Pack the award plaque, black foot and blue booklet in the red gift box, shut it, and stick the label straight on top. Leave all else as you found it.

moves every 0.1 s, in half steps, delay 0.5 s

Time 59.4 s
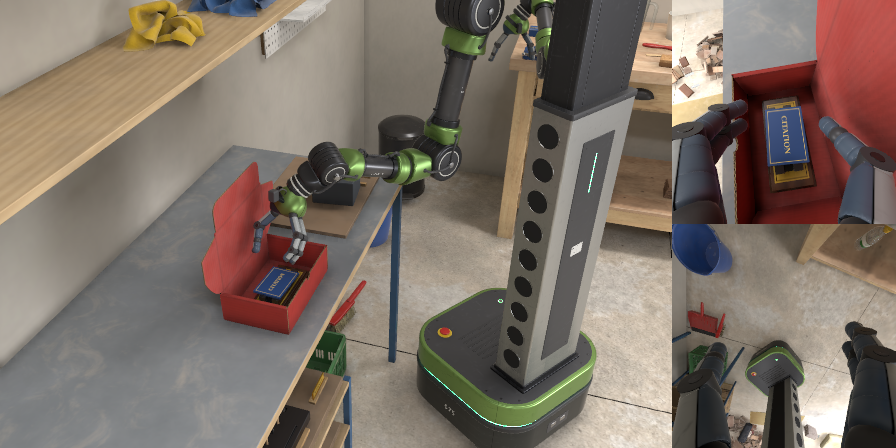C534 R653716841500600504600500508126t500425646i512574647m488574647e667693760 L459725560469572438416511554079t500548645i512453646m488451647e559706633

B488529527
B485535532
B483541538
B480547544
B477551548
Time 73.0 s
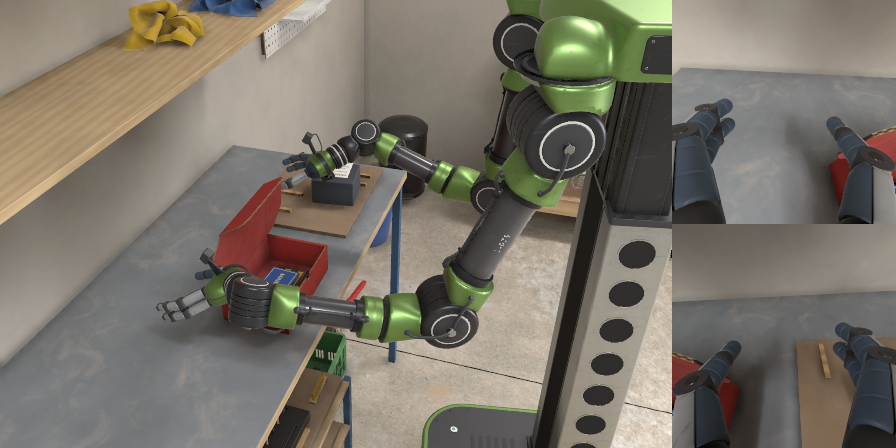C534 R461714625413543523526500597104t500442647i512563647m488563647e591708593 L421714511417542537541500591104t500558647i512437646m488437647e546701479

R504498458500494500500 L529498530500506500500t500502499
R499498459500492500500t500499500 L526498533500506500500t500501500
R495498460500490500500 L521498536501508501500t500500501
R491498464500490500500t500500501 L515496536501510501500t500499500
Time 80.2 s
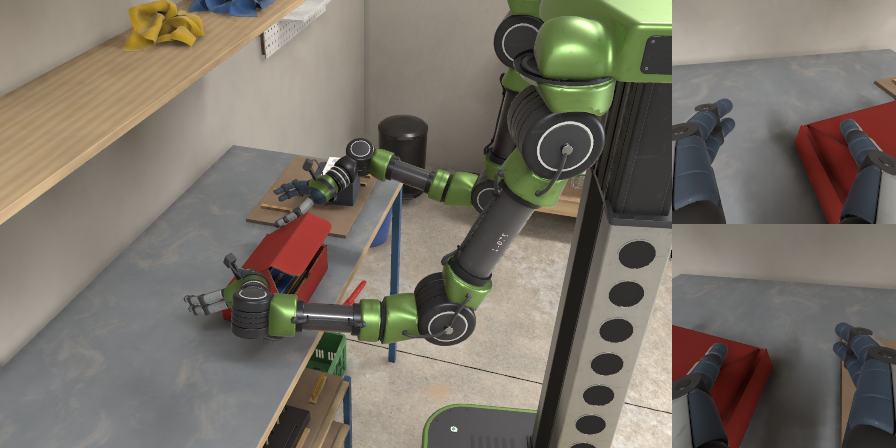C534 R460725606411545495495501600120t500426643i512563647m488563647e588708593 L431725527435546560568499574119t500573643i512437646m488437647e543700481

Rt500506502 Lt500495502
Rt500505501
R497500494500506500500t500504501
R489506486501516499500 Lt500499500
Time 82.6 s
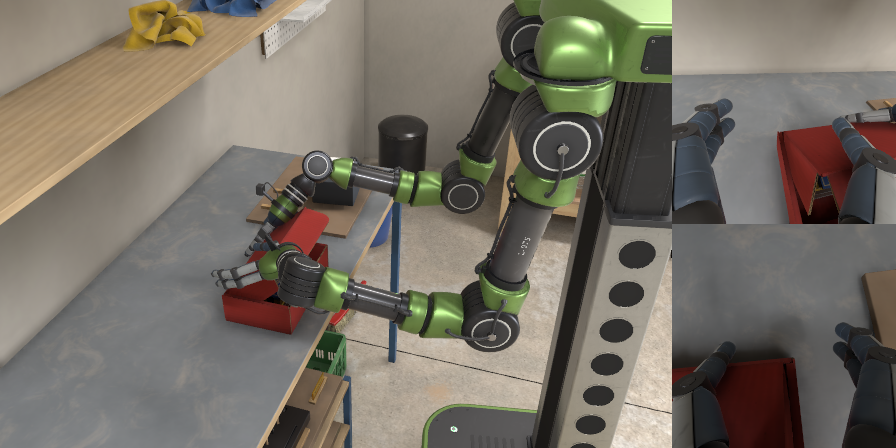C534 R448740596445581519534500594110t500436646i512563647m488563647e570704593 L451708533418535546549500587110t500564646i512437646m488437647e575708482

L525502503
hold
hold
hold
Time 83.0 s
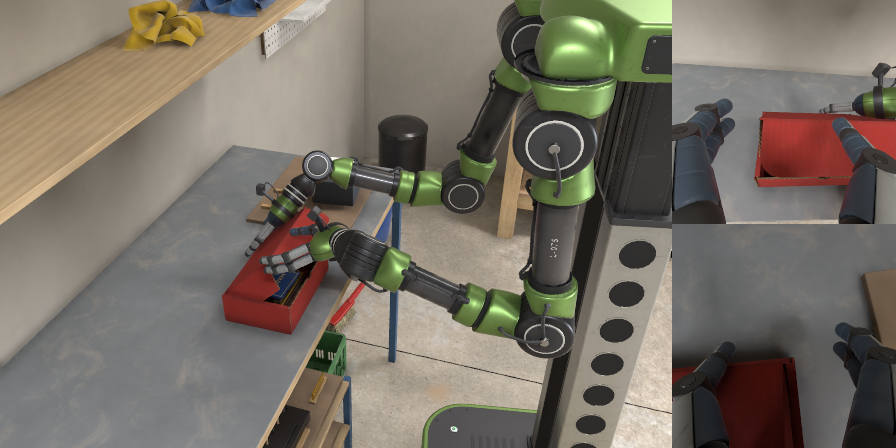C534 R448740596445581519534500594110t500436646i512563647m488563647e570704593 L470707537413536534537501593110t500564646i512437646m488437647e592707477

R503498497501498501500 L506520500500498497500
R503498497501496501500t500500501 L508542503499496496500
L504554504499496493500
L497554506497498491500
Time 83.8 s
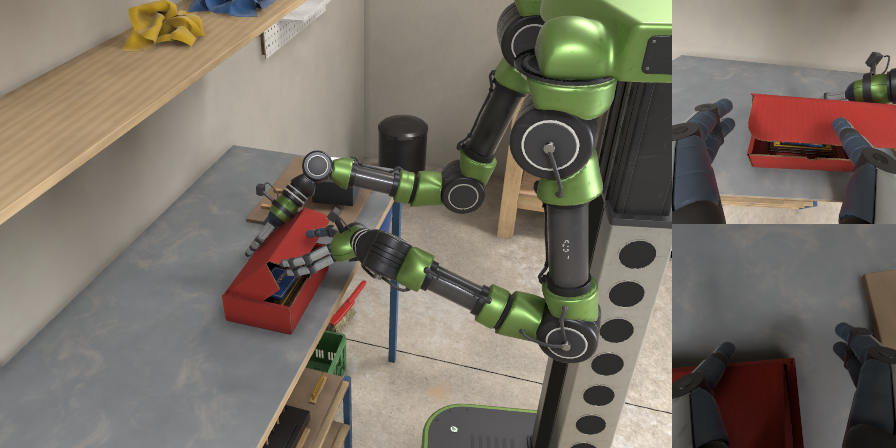C534 R448740596445581519533500595110t500436645i512563647m488563647e570704593 L477712539412537530532500595110t500564646i512437646m488437647e599706473

R503498500505500514500t500499500 L481532507
R503498500507500516500 L486532505
R504498499507500519500 L494530503t500499500
R503498497507498521500t500500499 L501530499
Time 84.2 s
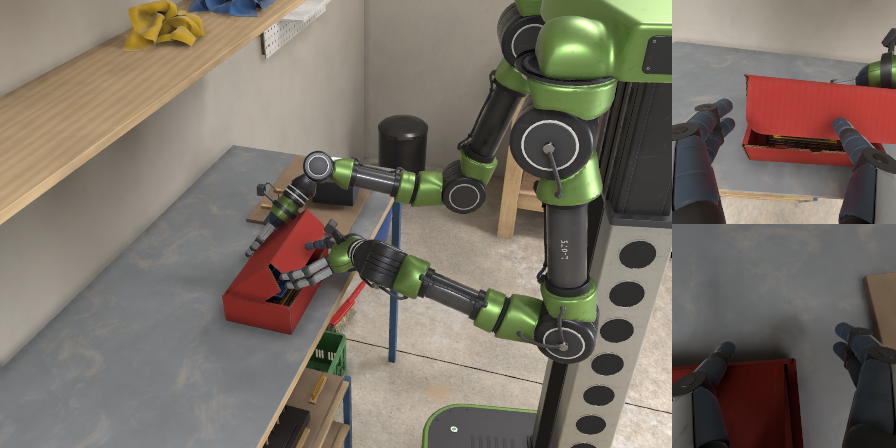C534 R448740596443580519532500595110t500436646i512563647m488563647e571704593 L476719540414541529532500595111t500564645i512437646m488437647e597706474

R503500497508498523500 L506530497
R501498499509500524500 L510528496t500498501
R504500499509500524500 L510526496
R504500499509500524500 L510522496500498500500t500497501
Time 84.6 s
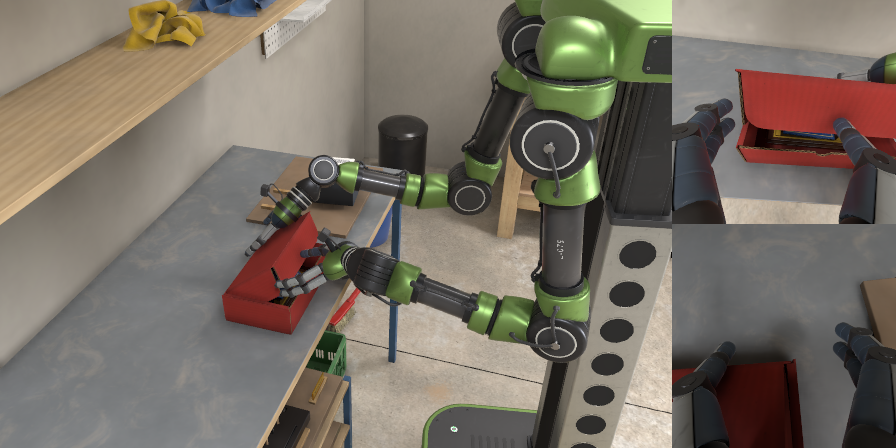C534 R448739596437575521532500595110t500436646i512563647m488563647e574705592 L473725541414542530532500595111t500565645i512437646m488437647e595707475

R504500499508500523500t500499500 L510518496
R504500499507500521500 L510514496
R504500499508500520500 L510508496t500497501
R504500499508500520500 L510504496
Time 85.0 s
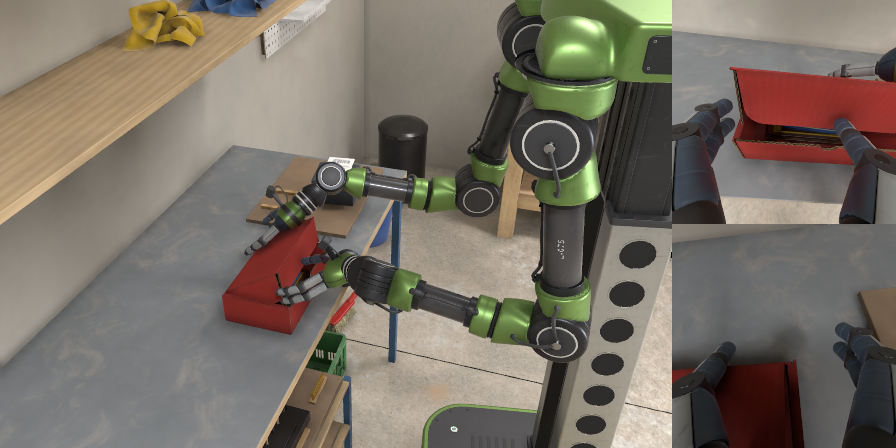C534 R448739596429566523532500595110t500436645i512563647m488563647e579706592 L473730540414542530533500595112t500565645i512437646m488437647e595707475

R504502499507500519500 L517498495
R503502500505500517500 L524492491
R503500500505500517500t500501501 L534488481t500499500
R503500500507500516500 L542488468t500501499
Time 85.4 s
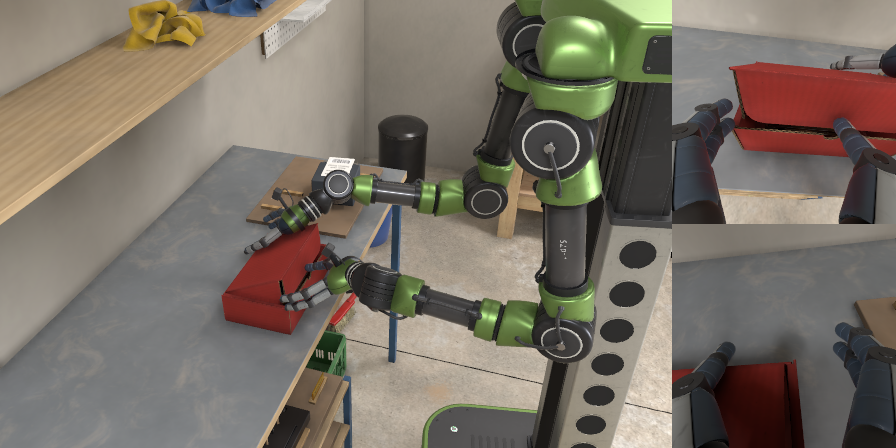C534 R448738596422557526532500595110t500436645i512563647m488563647e583707591 L475733540414542530533500595111t500565645i512437646m488437647e597706474

R504502499507500516500 L539490451
R504502499505500514500t500501500 L532494441
L521498452t500501500
L510498473
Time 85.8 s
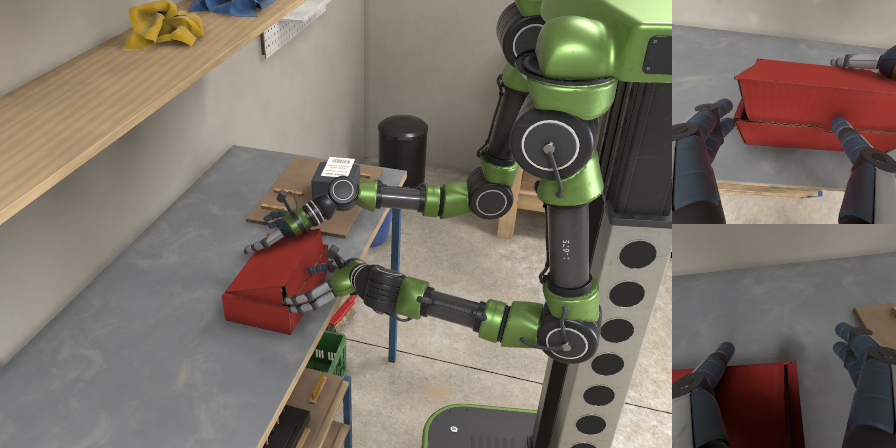C534 R448738596417549528532500595111t500435645i512563647m488563647e586707591 L478734539414542529532500595109t500562646i512437646m488437647e600706473

hold
hold
hold
R527482488500496497500
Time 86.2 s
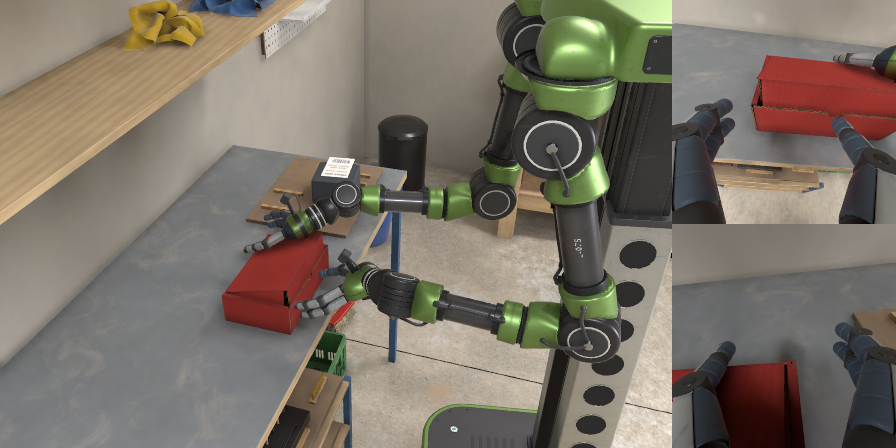C534 R448738596414542529532500595110t500436646i512563647m488563647e587708591 L484732532414542529532500595109t500563645i512437646m488437647e608703472

R554464475499492493500
R581450463497488486500
R594446456495486480500
R598450449493484476500
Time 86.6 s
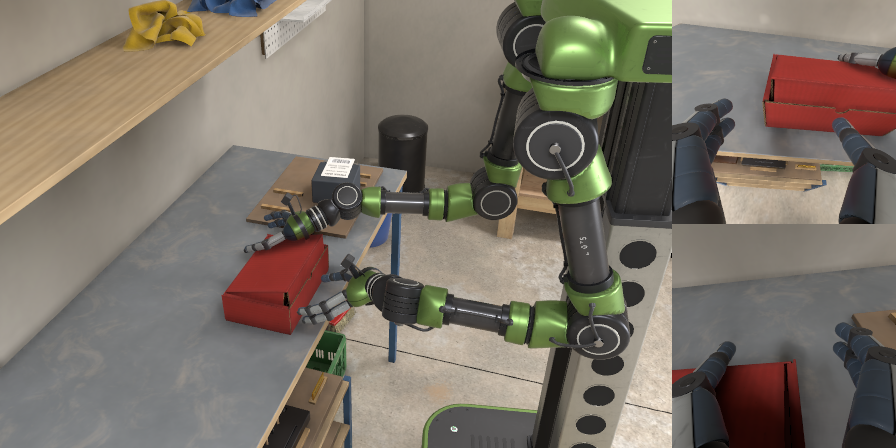C534 R448738596413541529532501595110t500436646i512563647m488563647e588708591 L485732529414542529532500595110t500564645i512437646m488437647e610703473

R599458447493484473500
R591478451495484474500
R580500459496486479500
R558524471
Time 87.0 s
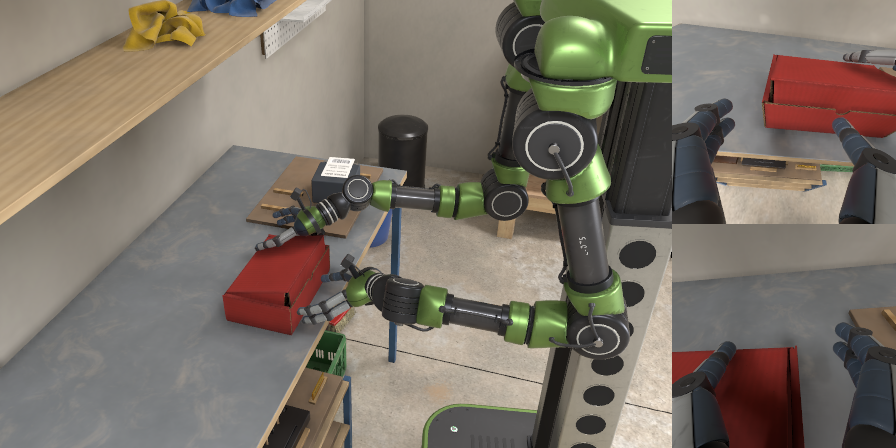C534 R457733591414546525528500596110t500436646i512563647m488563647e594708590 L485732529414542529532500595110t500564645i512437646m488437647e610703473

R536540482
R521550490t500499500
R514550495
R509534497
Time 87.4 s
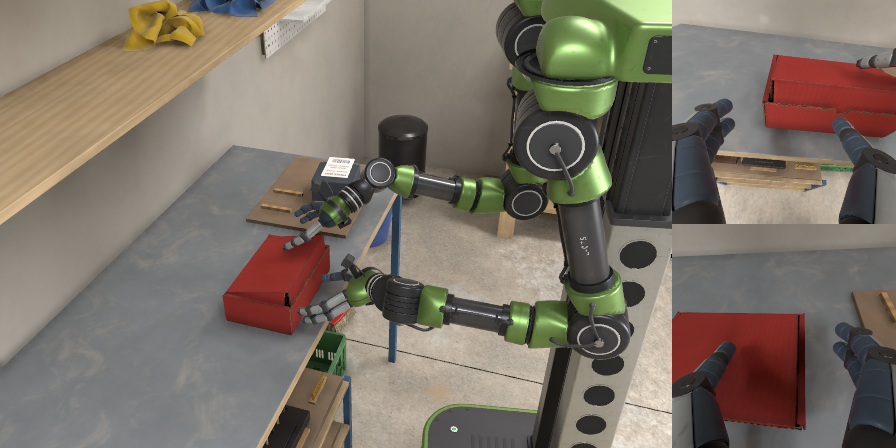C534 R473727583420558515519500598110t500436646i512563647m488563647e605708590 L485732529414542529532500595110t500564645i512437646m488437647e610703473

hold
hold
hold
Rt500504500i500496500m500496500 L470492498497510497500
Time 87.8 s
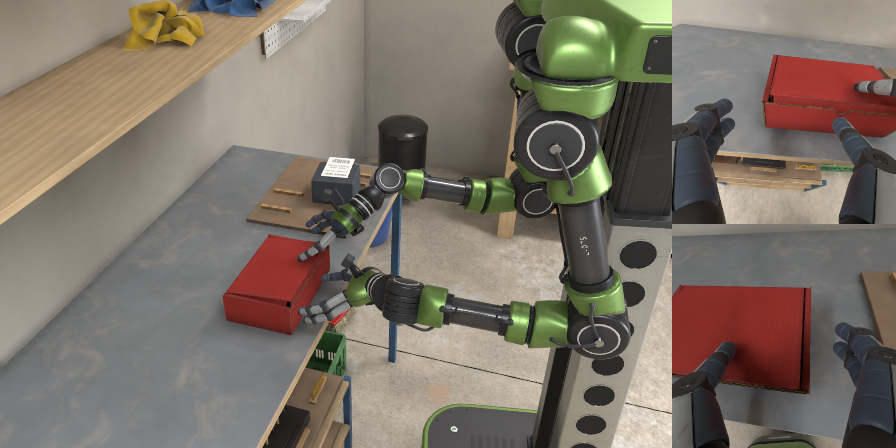C534 R479733580422561513516500599110t500436646i512563647m488563647e611707590 L485732529414542529532500595110t500564645i512437646m488437647e610703473

R503498500t500511500i500488500m500488500 L438486499494520494500
R501476501504498504500t500512500 L398476498490532490500
R501450510508498511500t500512500i500488500m500488500 L377472496486542486500
R502432540522494520500t500512500i500488500m500488500 L363468493482550484500
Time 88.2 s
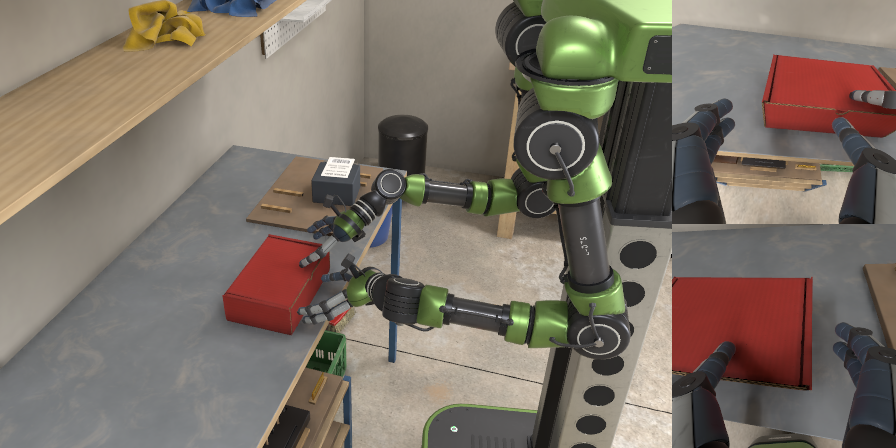C534 R479736580422561512516501599110t500436646i512563647m488563647e612707590 L485732529414542529532500595110t500564645i512437646m488437647e610703473

R507430574538492525500t500512500i500488500m500488500 L359466492479554484500
R511438606556490526500t500512500i500488500m500488500 L360464493479556484500
R512446628566488525500t500512500i500488500m500488500 L364462495479552487500
R515454639575486523500t500512500i500488500m500488500 L381464495482544490500
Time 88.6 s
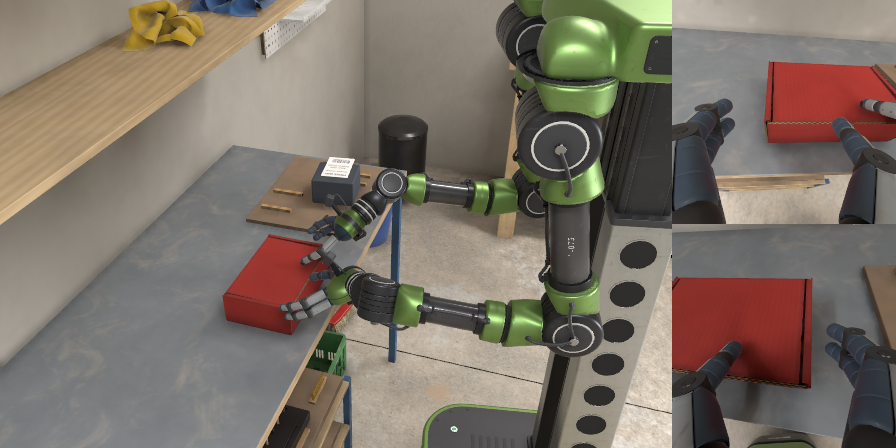C534 R480734580421560513516500599090t500445646i512553647m488553647e612707590 L474730529420546538543502590110t500564645i512437646m488437647e600706477

R514458645580484520500t500512500i500488500m500488500 L404470498485534493500
R516458646583482517500t500512500i500488500m500488500 L439478498490520496500
R514458647585480513500t500503500i500499500m500499500
R516458646586476509500t500510497i500492498m500492498
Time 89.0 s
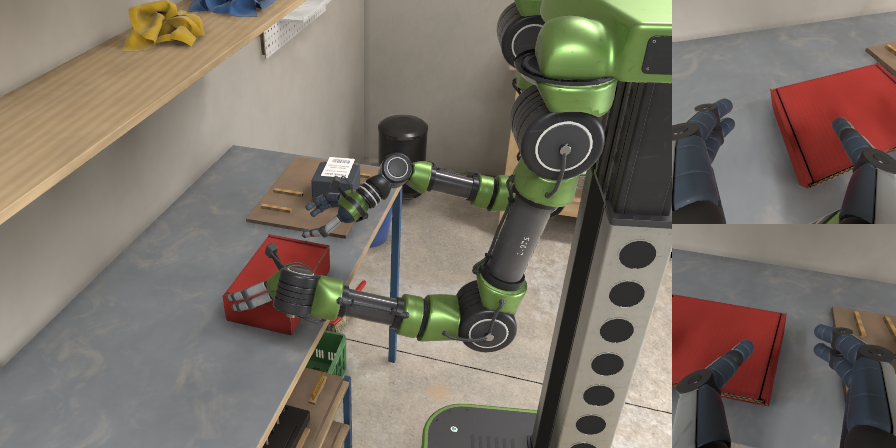C534 R480723592413545520512480597063t500459646i512539647m488539647e615706588 L451726528438557554569506572110t500564645i512437646m488437647e563706482

R514460645586474506500t500504500i500496500m500496500
R514460645586470503500t500509497i500492498m500492498
R512462644585468499500t500519493i500485495m500485495
R516466646582464493500t500502500i500498500m500498500
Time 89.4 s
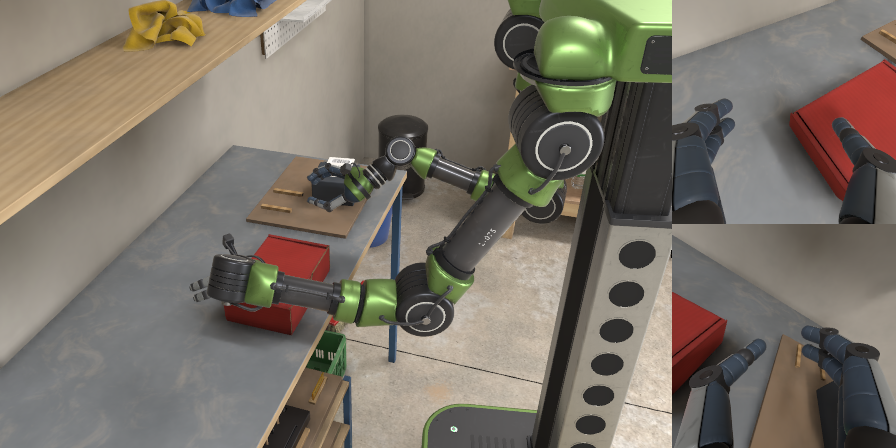C534 R482715619406521526507435576035t500474646i512525647m488525647e613706582 L435721528452564560581508557110t500564645i512437646m488437647e534696482

R521472649581460489500t500509497i500492498m500492498
R531486650575456483500t500490505i500506503m500506503
R543500651570452477500i500505502m500505502
R553520644557450473500
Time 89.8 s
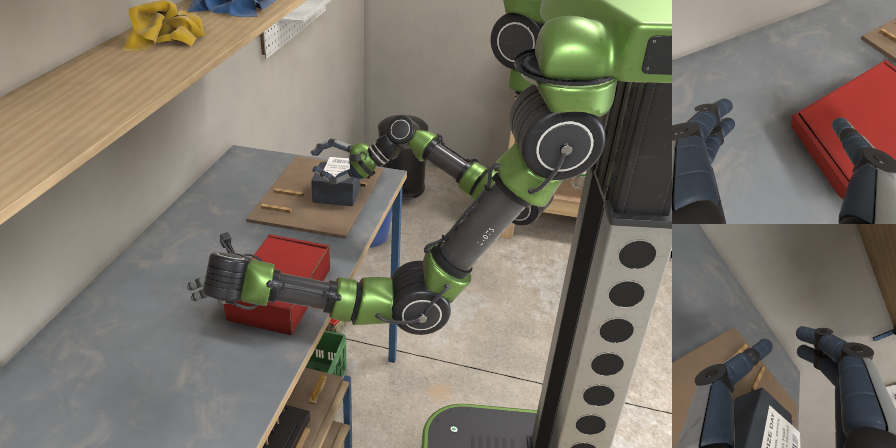C534 R484709640402508518500409542023t500480644i512520646m488520646e605707583 L435721528452564560582508557110t500564645i512437646m488437647e533695482

R563540634546446470500
R573562619530442468500
R577576603515440469500
R575582583498442472500
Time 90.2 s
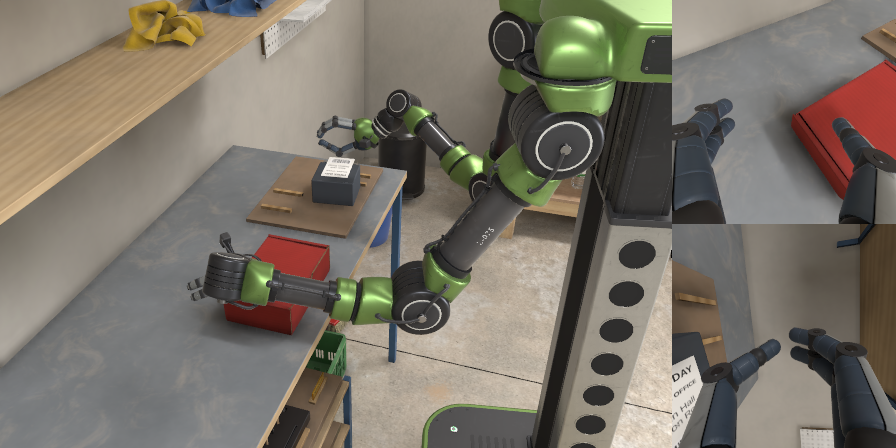C534 R487705664401510498490401497013t500485643i512515645m488515645e591708596 L435721528452564560581508557110t500564645i512437646m488437647e533695482

R568580565483448474500
R553564543478462480500
R538546525478474485500
R527530513479484490500
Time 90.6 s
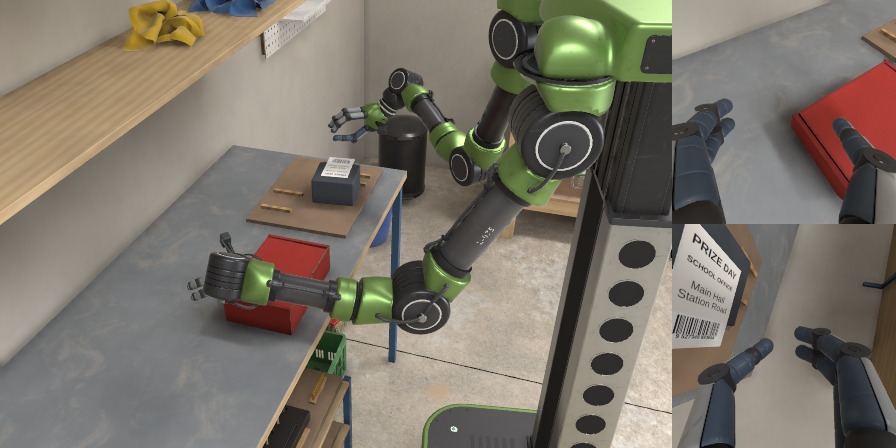C534 R497713686409530472480408468023t500479646i512520646m488520646e582703618 L435721528452564560581508557110t500564645i512437646m488437647e534695482

R517518506483490491500
R511510503489494494500
hold
hold
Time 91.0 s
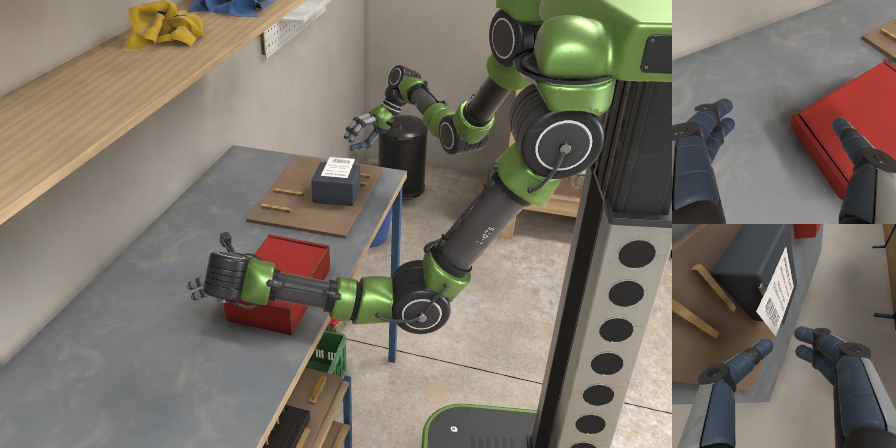C534 R508727697425537445477408470023t500479646i512520646m488520646e577692639 L435721528452564559581508557110t500564645i512437646m488437647e534695482

hold
hold
hold
hold
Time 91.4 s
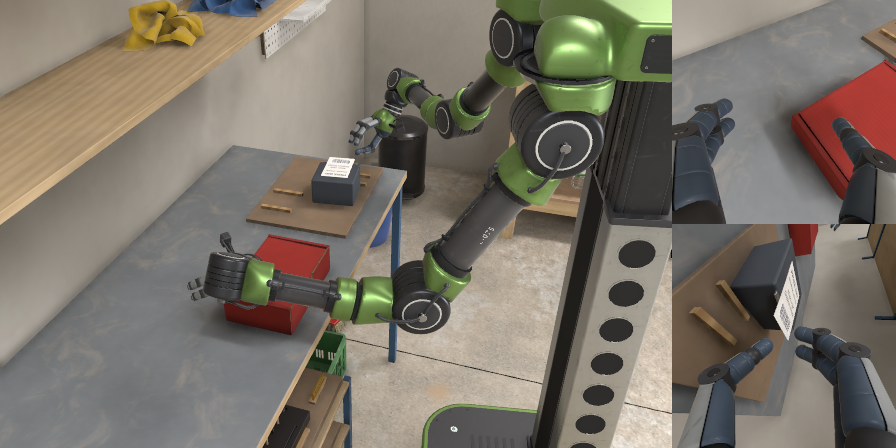C534 R511730698430534437475406477023t500479646i512520646m488520646e575685648 L435721528452564559581508557110t500564645i512437646m488437647e534695482

hold
R501496496
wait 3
R483510480
R465522464
R456526454
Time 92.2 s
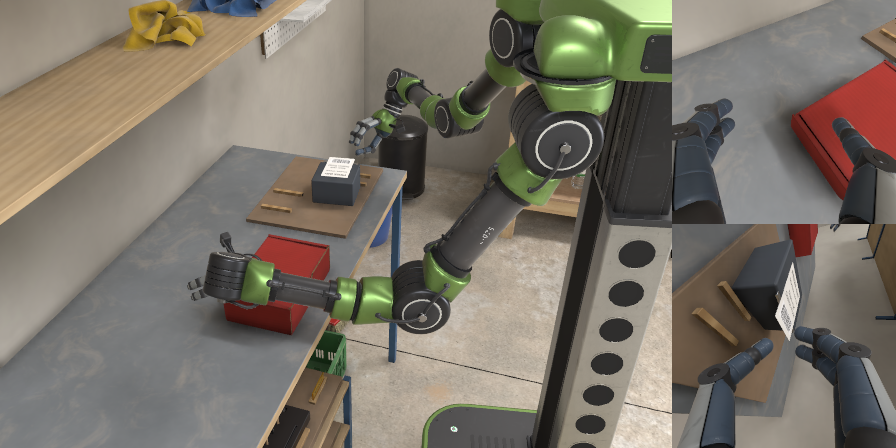C534 R511730698430534437474406477023t500479646i512520646m488520646e575685648 L435721528452564559581508557110t500564645i512437646m488437647e534695482

R457518455
R460508461
R465504467
R478500477
R490498487
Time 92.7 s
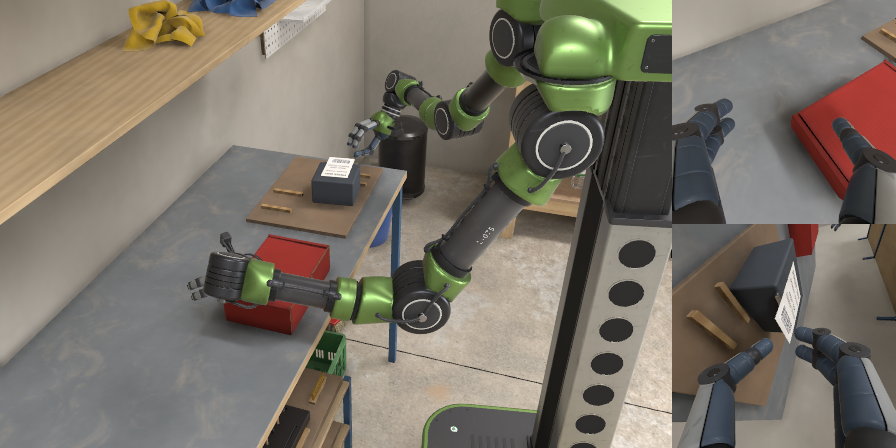C534 R508732696430534437474406477023t500479646i512520646m488520646e574686646 L435721528452564559581508557110t500564645i512437646m488437647e534695482

hold
hold
hold
Rt500506500i500496500m500496500
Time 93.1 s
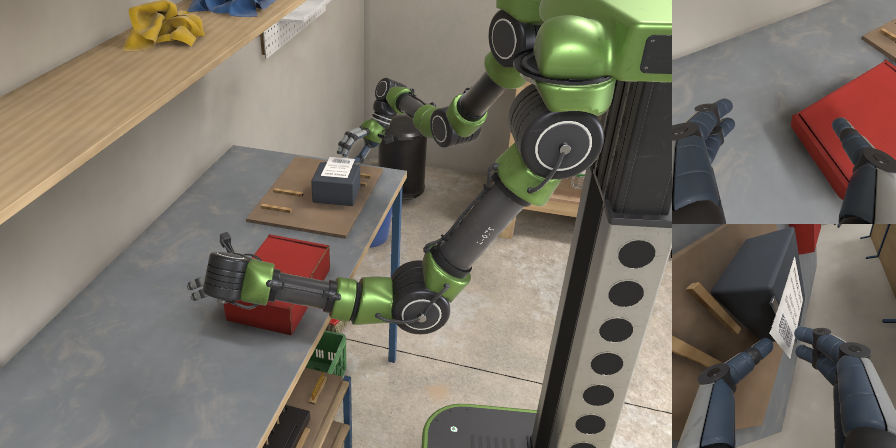C534 R500734688430535437474406477023t500479646i512520646m488520646e572689642 L435721528452564559581508557110t500564645i512437646m488437647e534696482

hold
Rt500506500i500495500m500495500
Rt500506500i500495500m500495500
Rt500506500i500495500m500495500
Rt500506500i500495500m500495500
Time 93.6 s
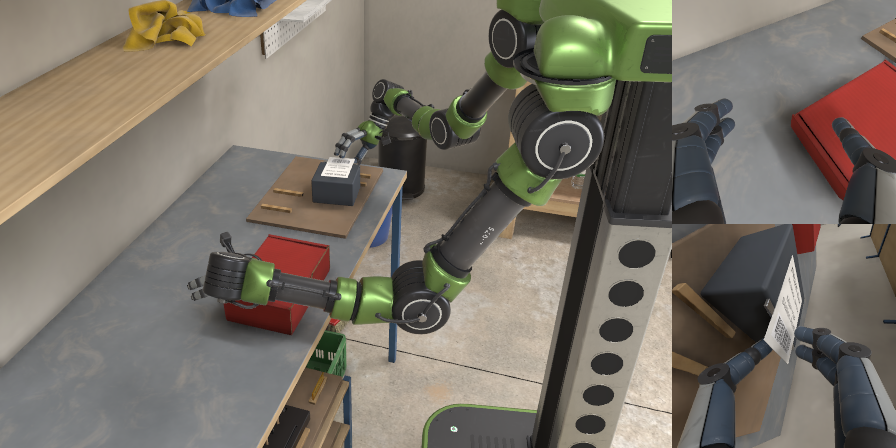C534 R500734688430534437474406477022t500480646i512519646m488519646e571689641 L435721528452564559581508557110t500564645i512437646m488437647e534696482

Rt500506500i500495500m500495500
Rt500505500i500495500m500495500
Ri500495500m500495500
Ri500495500m500499500
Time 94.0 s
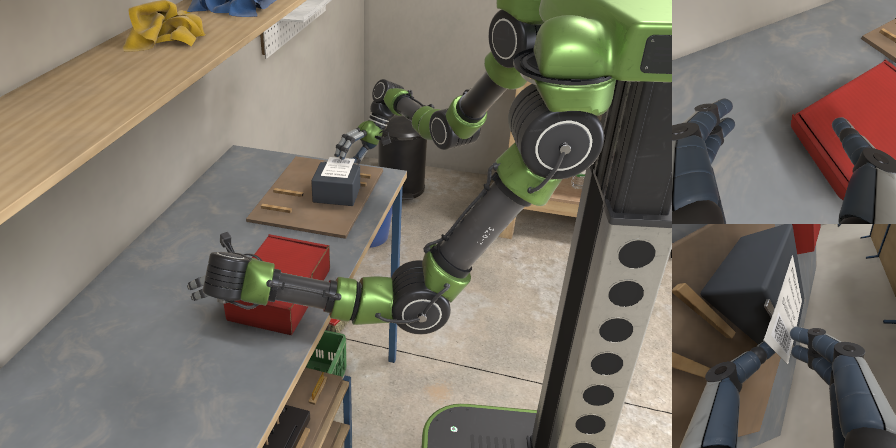C534 R500734688430534437474406477009t500488646i512514646m488514646e572689641 L435721528452564559581508557110t500564645i512437646m488437647e534696482

Rt500504498i500499499m500498499
Rt500508496i500497498m500495498
Rt500512494i500494496m500492496
Rt500512494i500492497m500491496
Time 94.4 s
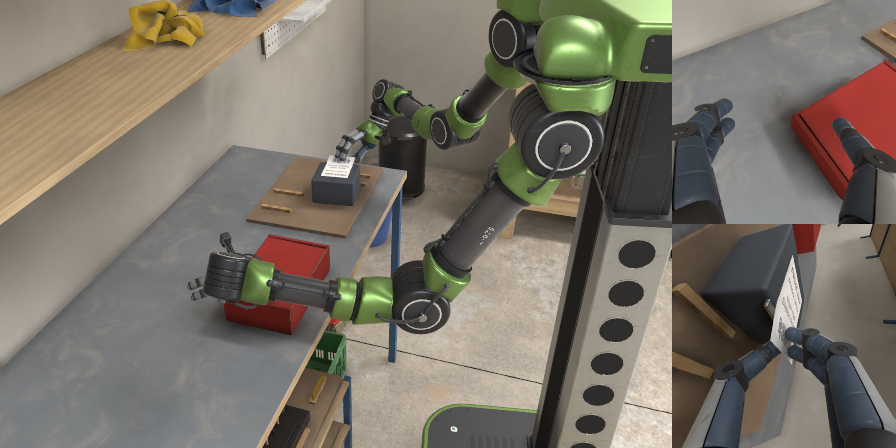C534 R500734688430534437474406477000t500493646i512509647m488510647e572689641 L435721528452564559581508557110t500564645i512437646m488437647e534696482

Rm500491496
hold
Ri500493497
Rt500510495
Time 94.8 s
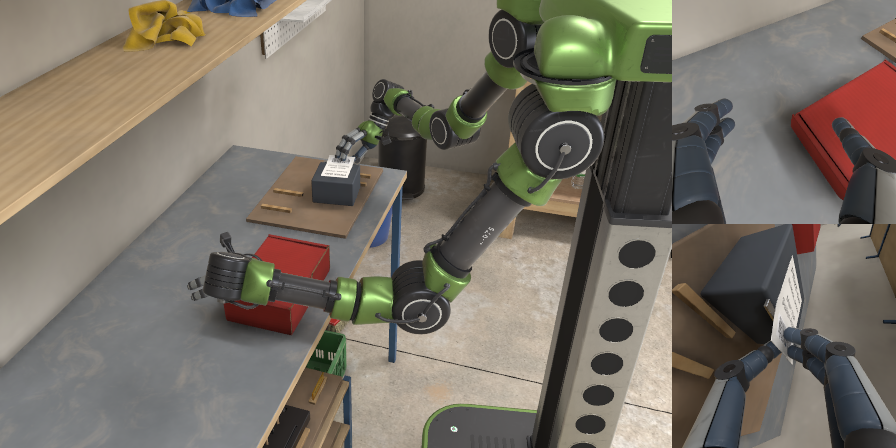C534 R500734688430534437474406477000t500493646i512508646m488510647e572689641 L435721528452564559581508557110t500564645i512437646m488437647e534695482

hold
hold
R501490499
R501482499
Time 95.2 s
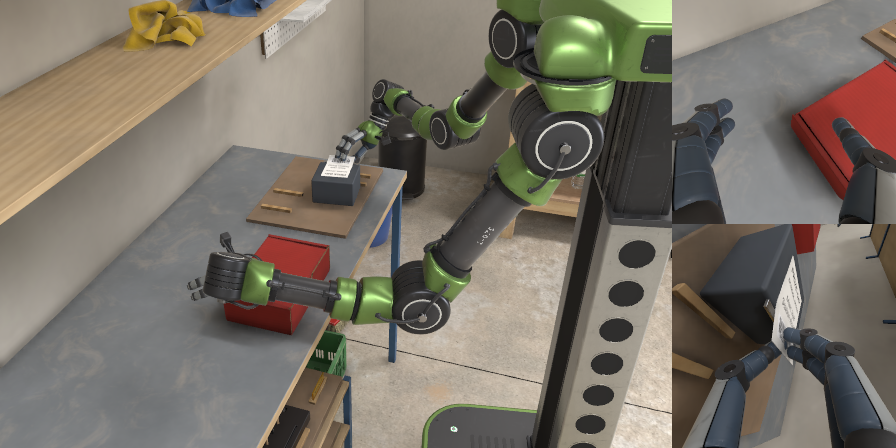C534 R499734688430534437474406477000t500495645i512507646m488509646e572689641 L435721528452564559581508557110t500564645i512437646m488437647e534695482

R501468499
R501454499
R500424494
R497398483
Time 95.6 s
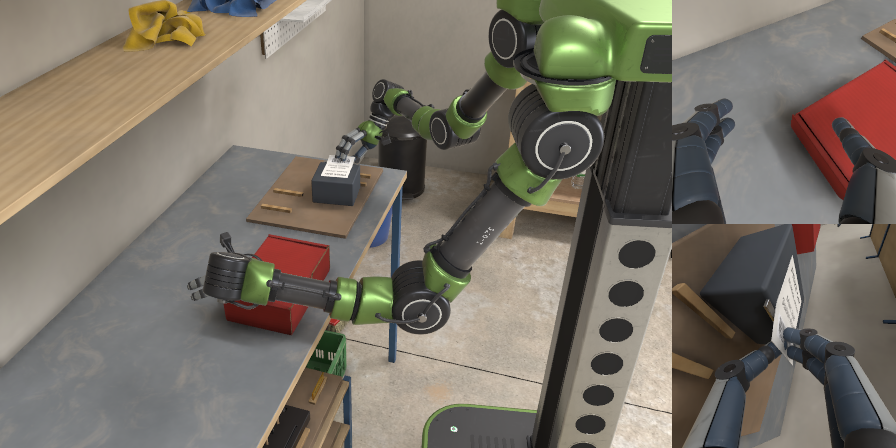C534 R499734688430534437474406477000t500495645i512507646m488509646e571689641 L435721528452564559581508557110t500564645i512437646m488437647e534696482

R487398446501500501500
R475416405504502504500
R465442369506502506500
R460462352506502506500
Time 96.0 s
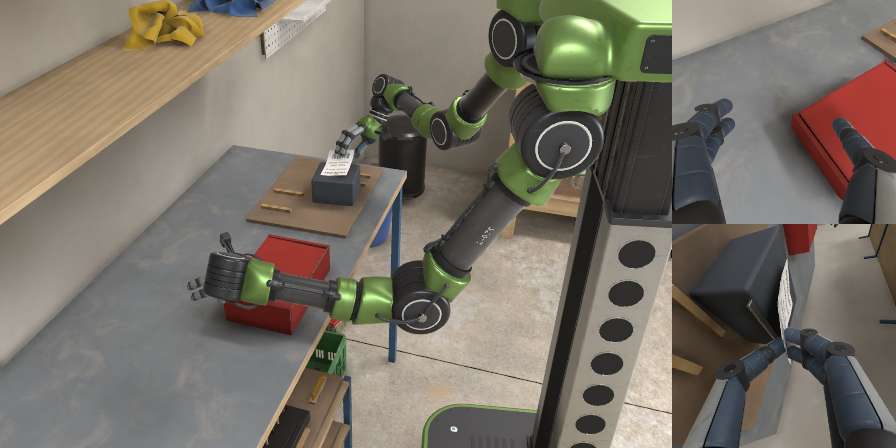C534 R499729688430535437474406477000t500495645i512507646m488509646e572689641 L435721528452564559581508557110t500564645i512437646m488437647e534696482

R457474344506502506500
R457480344506502506500
R459482342507500507500
R459486342507502507500
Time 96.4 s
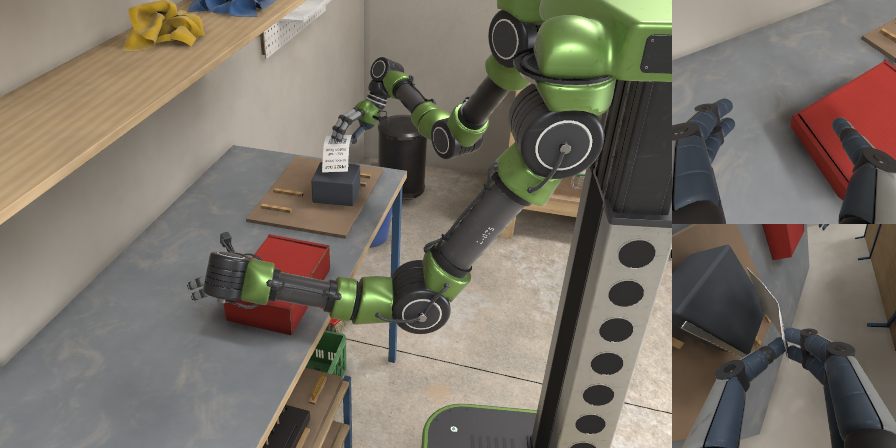C534 R496713676429535439475407475000t500495645i512507646m488509646e573695632 L435721528452564559581508557110t500564645i512437646m488437647e534696482

R459490342507502507500
R457494344507502507500
R459498345508502509500t500508496i500492496
R459500345508502509500
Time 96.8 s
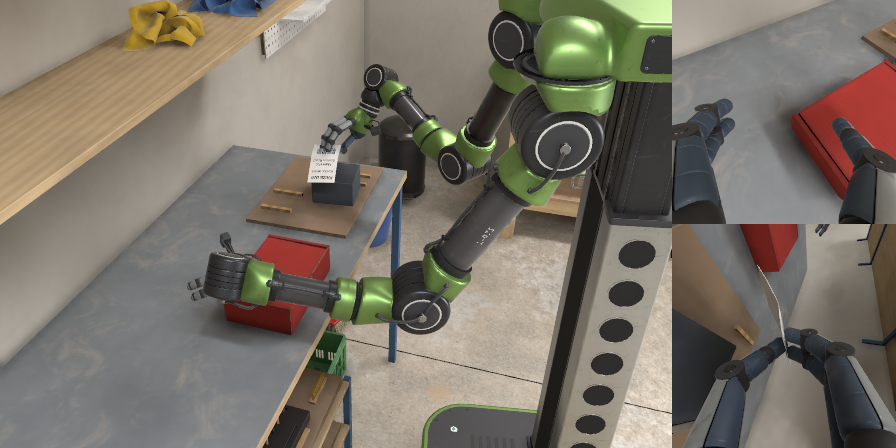C534 R489710653427536441477407472000t500495645i512507646m488509646e575701619 L435721528452564559581508557110t500564645i512437646m488437647e534695482

R459506345507502507500
R459510345507502507500
R459514345507502507500
R459514345507502507500
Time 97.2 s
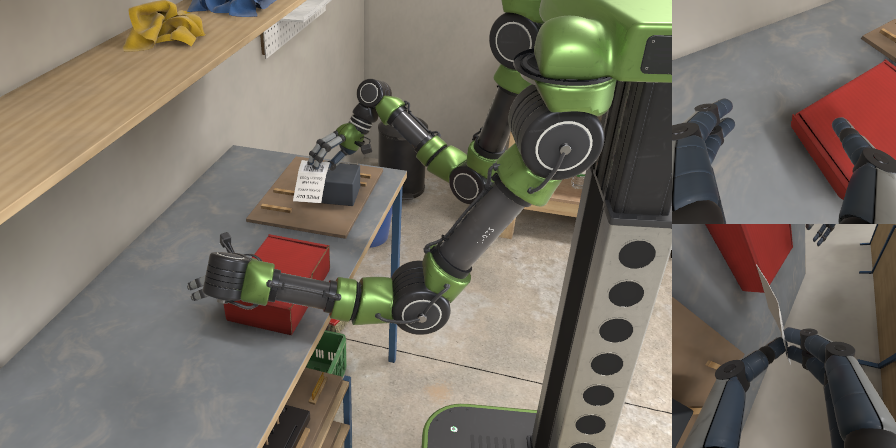C534 R482708627425536444479408468000t500495645i512507646m488509646e580706604 L435721528452564559581508557110t500564645i512437646m488437647e534695482

R459516348506502506500
R460516352506502506500
R465516372504502504500
R473512401504500504500
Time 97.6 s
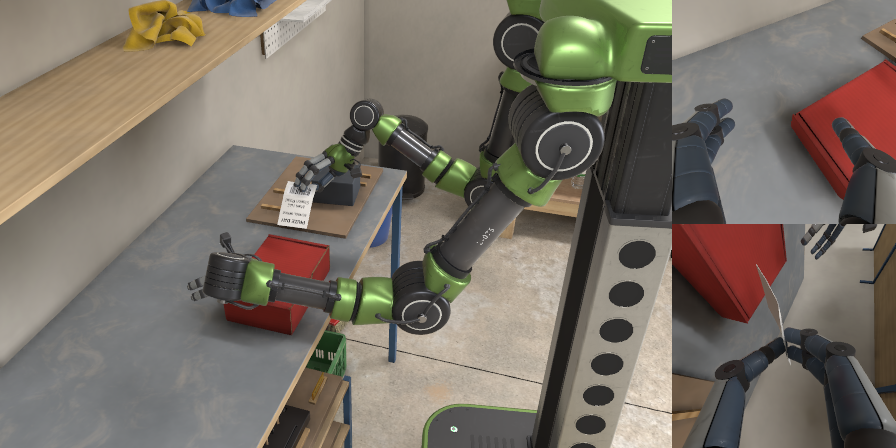C534 R473710598423536447483409463000t500495645i512507646m488509646e588708593 L435721528452564560581508557110t500564645i512437646m488437647e534695482

R484506440
R493502470
R499500490500500500500
hold
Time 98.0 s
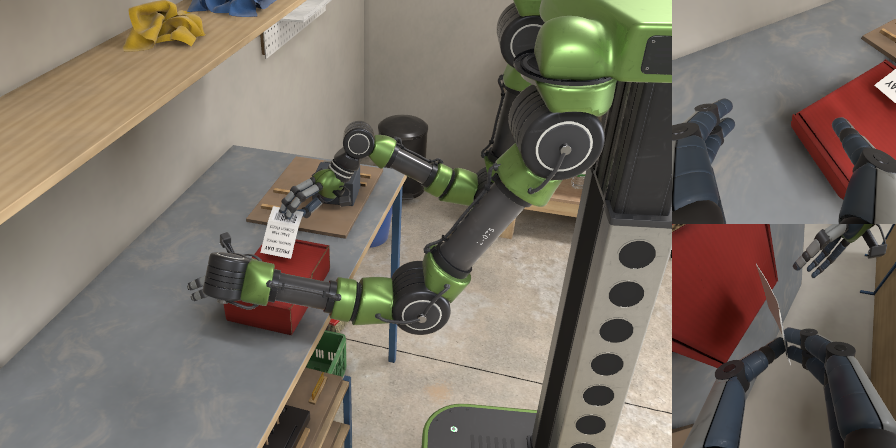C534 R466713574421535450485410460000t500495645i512507646m488509646e589708591 L435721528452564560581508557110t500564645i512437646m488437647e534695482

hold
hold
hold
hold
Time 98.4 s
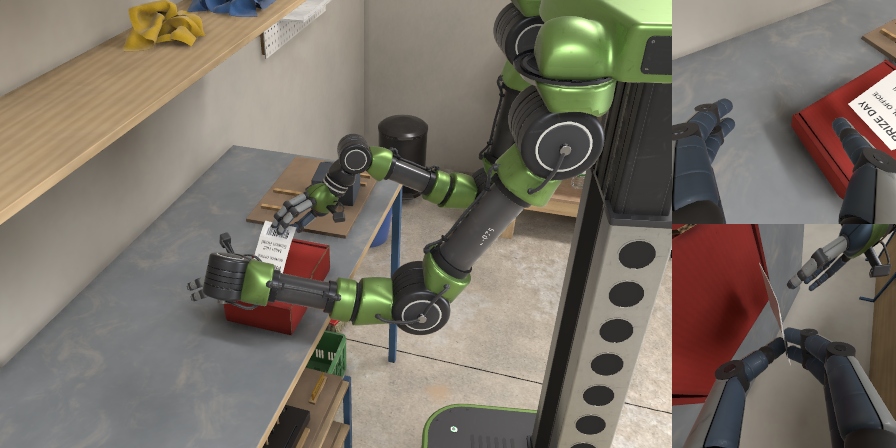C534 R464714566421535450486410459000t500495645i512507646m488509646e587708590 L435721528452564560581508557110t500564645i512437646m488437647e534695482

R503500503
hold
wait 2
R503510500500502497500
R503520497499502496500t500508497m500491496
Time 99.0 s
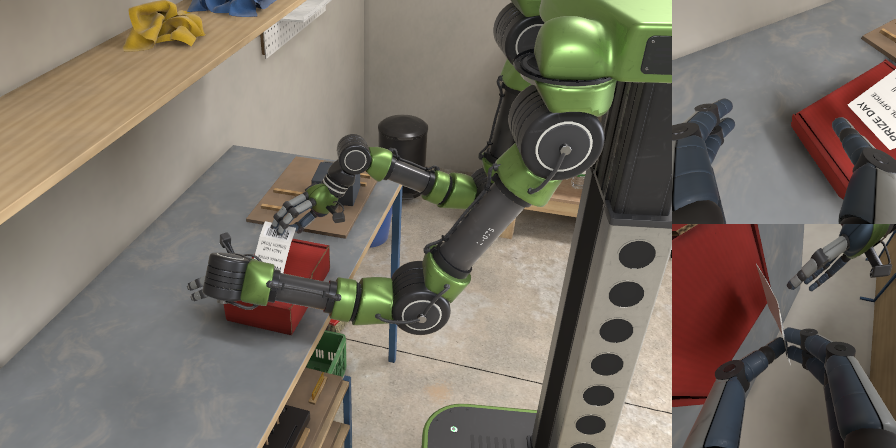C534 R464714566421535450486410459000t500495645i512507646m488509646e587708590 L435721528452564560581508557110t500564645i512437646m488437647e534695482

R501528496499504493500
R503530494499502493500
R501528496499502496500
R501526499
R506526506501500499500
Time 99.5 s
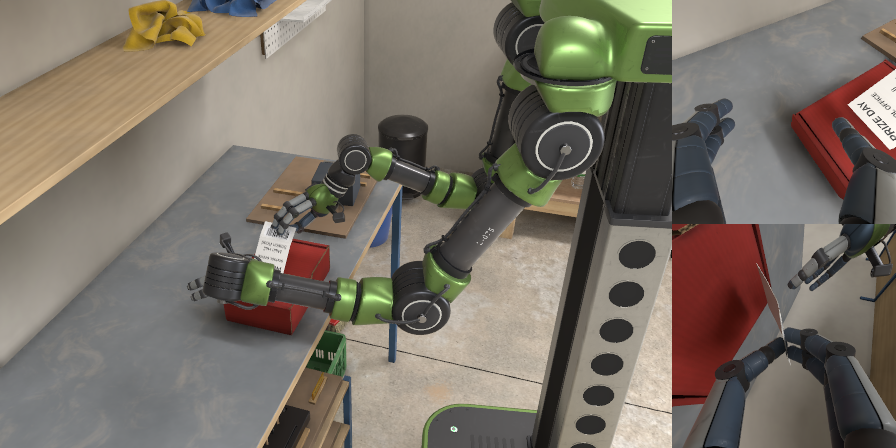C534 R464714566421535450485410459000t500495645i512507646m488509646e587708590 L435721528452564560581508557110t500564645i512437646m488437647e534695482

R507526513504500499500 L504500504500502500500
R508526517506500497500 L515510524499512504500
R507526516507500496500 L526522547496522507500
R507526513509500497500 L537532567493530510500
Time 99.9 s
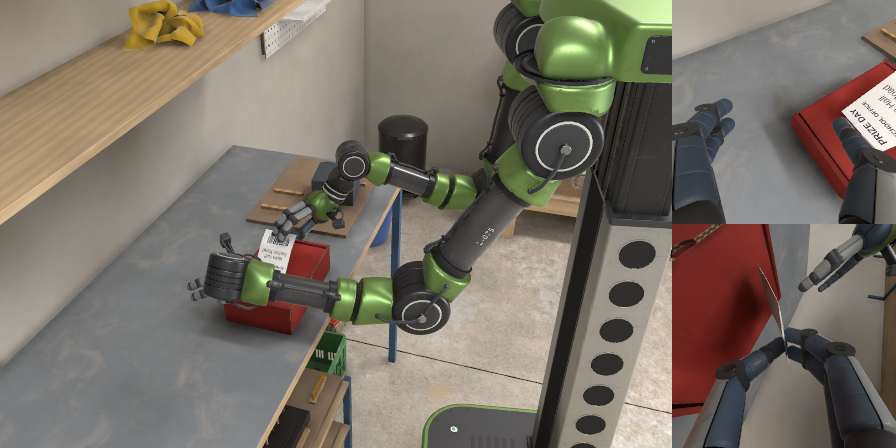C534 R464719566421538451482410460000t500495645i512507646m488508646e588708590 L435721528452564560581508557110t500564645i512437646m488437647e534695482

R505526511509500497500 L540536576493534510500
R506526509509500497500 L536536566494530508500
R506524506510500496500 L529536550496524507500
R504522504517500495500 L518536530
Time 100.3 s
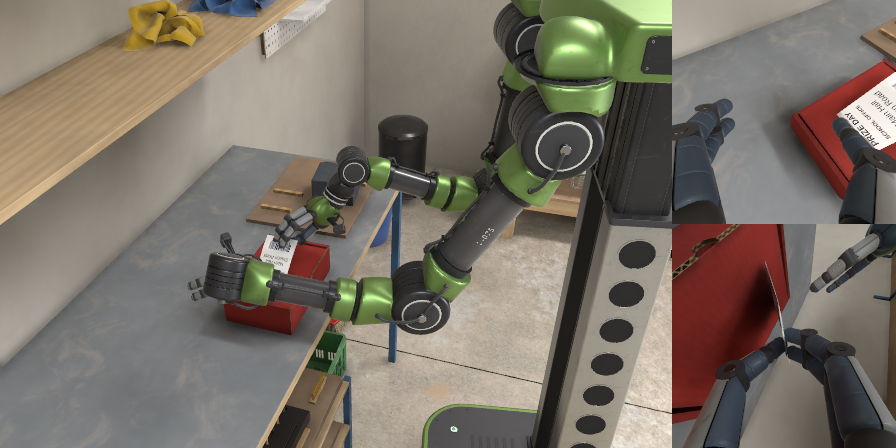C534 R465724567422540452480411459000t500495645i512507646m488508646e589708590 L436722530453564561583509555110t500564645i512437646m488437647e534695483

R504518501526500492500 L510536513
R501514501531502489500 L504526504
R500510500531502489500
R500506500 L503510500499500501500
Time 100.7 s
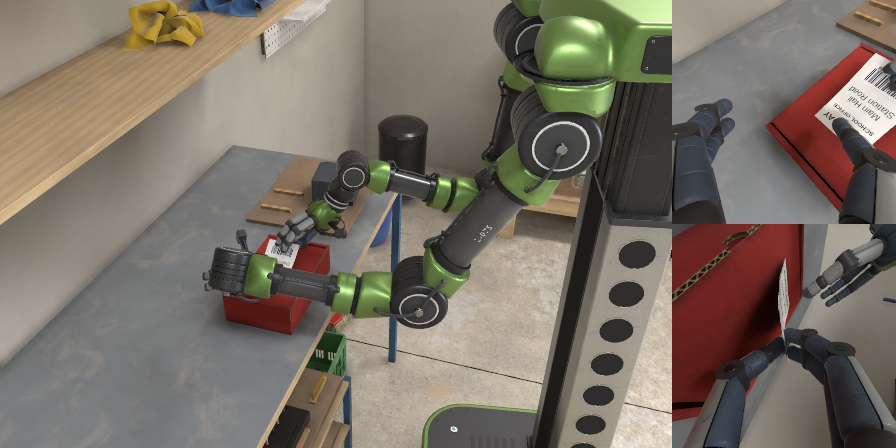C534 R465729569422543454479413455000t500495645i512507646m488508646e590708590 L442727540460564566590515540110t500564645i512437646m488437647e534695486

R500504500511500495500
hold
hold
R501498501500500500500 L501508499497500503500t500501500
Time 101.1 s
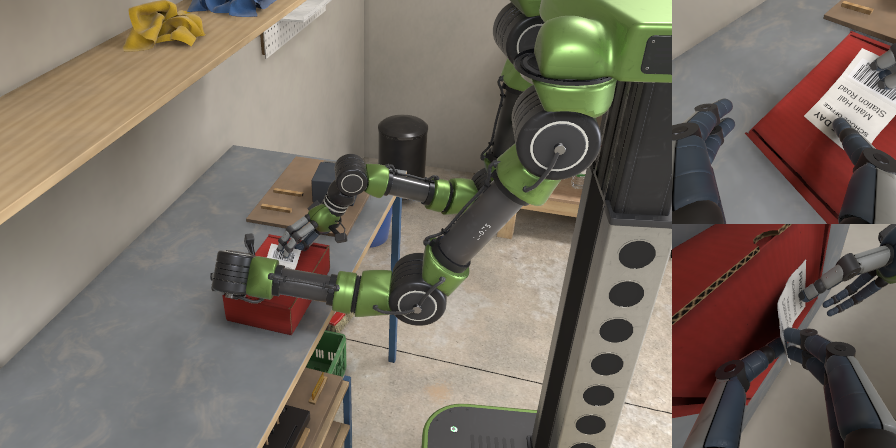C534 R466732570424551460476420445000t500495645i512507646m488509646e588708590 L444733544463564568592517535110t500564645i512437646m488437647e533695488

hold
hold
Rt500501500i500504500m500503500
Rt500501500
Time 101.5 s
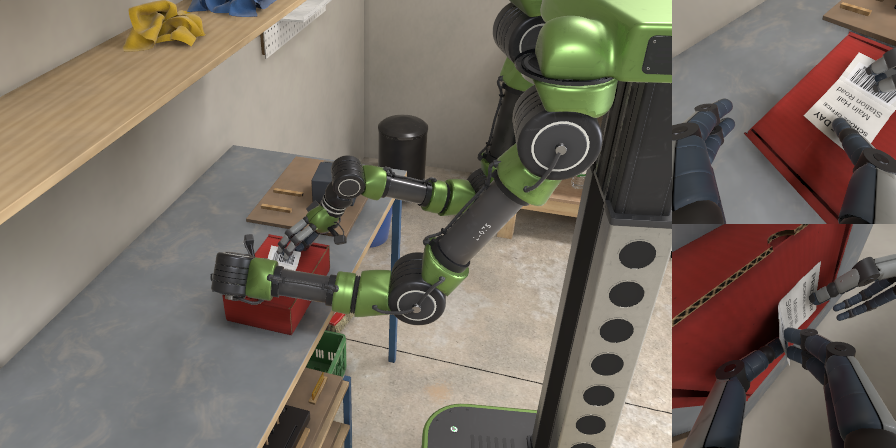C534 R466733570426558465473427437000t500495645i512507646m488508646e586707589 L444733544464564568593516534110t500564645i512437646m488437647e533695488

Rt500500499m500504500
Rt500500499i500504500m500504500
Rt500500499
Rt500501500i500504499m500504499
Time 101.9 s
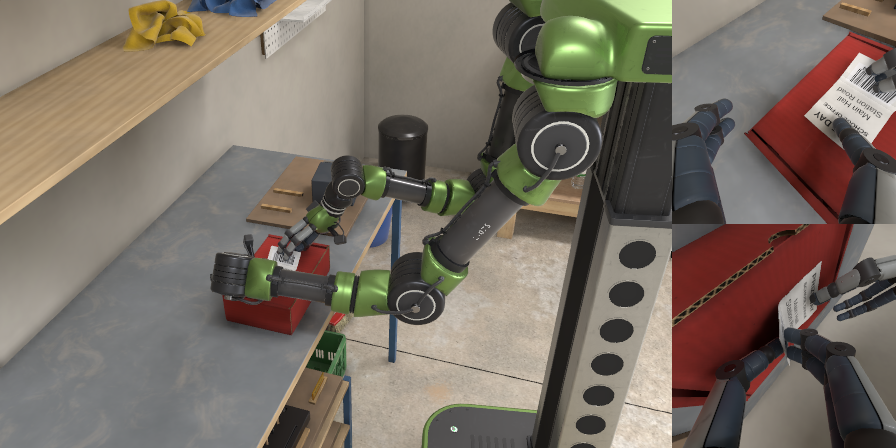C534 R466734570426558465473427437000t500495645i512507646m488508646e586707589 L443733544464564568593515534110t500564645i512437646m488437647e533695488

Ri500503499m500503499
Ri500504499m500503499
Ri500505500m500505500 Lt500500501
Ri500506501m500505500
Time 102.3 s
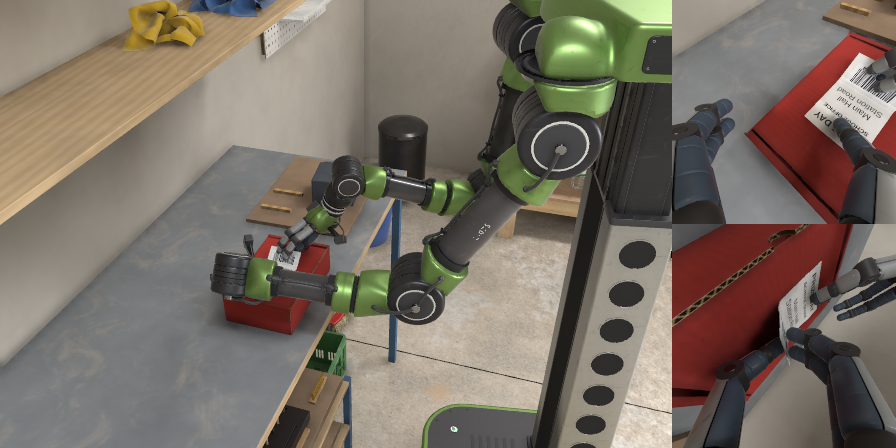C534 R466734570426558465472427437000t500494645i512511646m488512646e586707589 L443733544464564568593515534110t500564645i512437646m488437647e533695488

Ri500506501m500506501
Ri500506501m500506501 L503508500
Ri500506500m500506500
Ri500506500m500505500
